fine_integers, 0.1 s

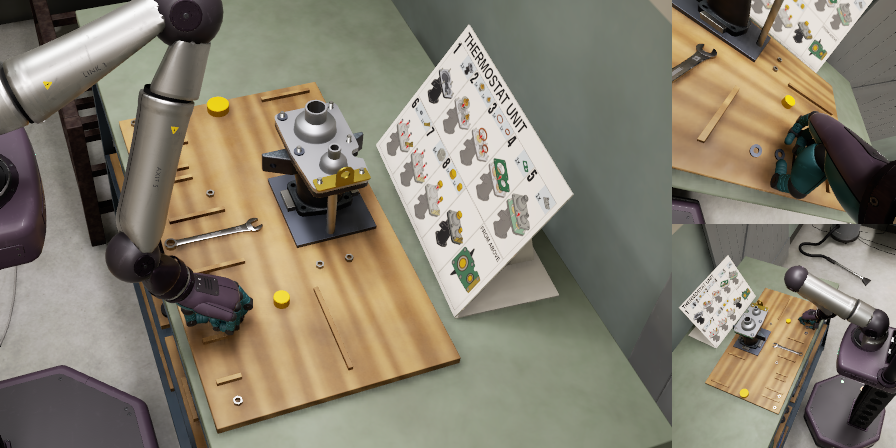R 371 -146 819, 0 0 -100, 99 -17 0, 14, tips 17 26 106, 17 68 108, 7 44 74, -10 41 66, -22 39 60. Base. Camera 175 -1045 2104, 26 61 -75, 94 -35 5
37149,-14608,81940,-23983,-20249,-11,1430,1720,2645,10643,1733,6781,10796,657,4369,7390,-1007,4068,6605,-2166,3891,5964,0,0,0

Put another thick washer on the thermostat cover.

37162,-14394,80895,-23997,-20247,-9,1410,1714,2634,10643,1734,6785,10792,657,4370,7400,-1008,4070,6619,-2150,3906,5979,2,8,0
